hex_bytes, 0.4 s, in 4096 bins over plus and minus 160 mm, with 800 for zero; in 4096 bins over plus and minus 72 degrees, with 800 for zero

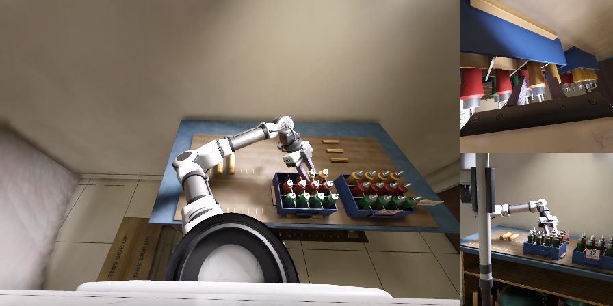R 310 548 315, 53 64 -56, 73 0 69, 40. Base. Camera 1452, 0 79 61, 100 0 0

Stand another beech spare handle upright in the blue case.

7FF8017557FE8037F8A40800800800
